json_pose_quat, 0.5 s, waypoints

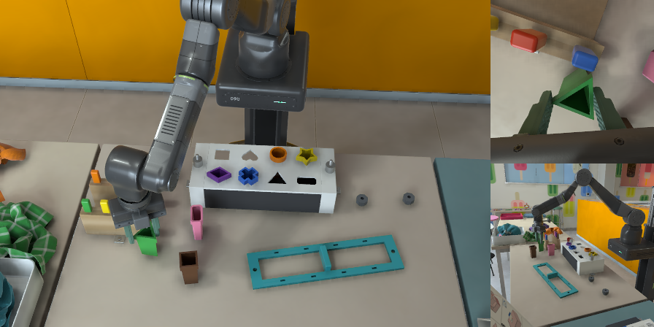R 687 -212 76, 0 0 -100, -45 90 0, 47. Base. Camera 1396 104 1125, -67 -8 -74, -11 99 0
{"arm": {"position": [0.687, -0.212, 0.076], "rotation": [0.000, -0.229, 0.973, -0.002], "gripper": 0.047}, "base": [0.000, 0.000, 0.000]}

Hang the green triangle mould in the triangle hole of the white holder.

{"arm": {"position": [0.687, -0.212, 0.101], "rotation": [0.000, -0.229, 0.973, -0.001], "gripper": 0.044}}
